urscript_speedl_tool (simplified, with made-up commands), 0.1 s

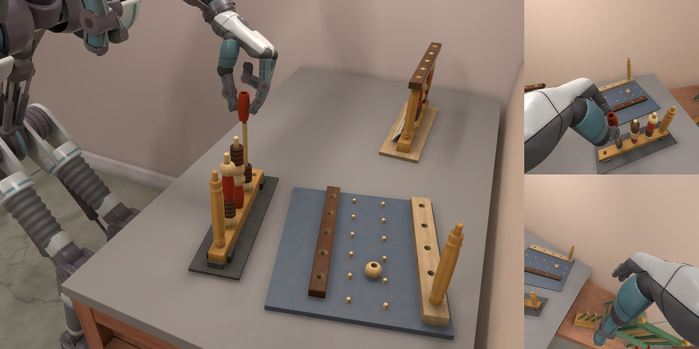R -195 116 421, 0 100 0, 89 0 -46, 119, tips 21 -14 152, 30 130 154, 6 130 155. L -35 384 793, -11 93 -35, -97 -2 26, 8, tips 22 -39 153, 24 -78 155, 9 -56 79. Base. Camera 627, 0 57 82, 100 0 0

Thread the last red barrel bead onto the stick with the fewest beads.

right: speedl(in_tool([0.000, 0.000, 0.000, 0.00, 0.00, 0.00]), a=5)
right: rq_move(0)
right: set_thumb([0.000, 0.000, 0.000])
right: set_index([0.000, 0.000, 0.000])
right: set_middle([0.000, 0.000, 0.000])
left: speedl(in_tool([-0.023, -0.003, 0.046, 0.00, 0.00, 0.00]), a=5)
left: rq_move(255)
left: set_thumb([0.000, 0.000, 0.000])
left: set_index([0.000, 0.000, 0.000])
left: set_middle([0.000, 0.000, 0.000])
set_base([0.000, 0.000, 0.00])
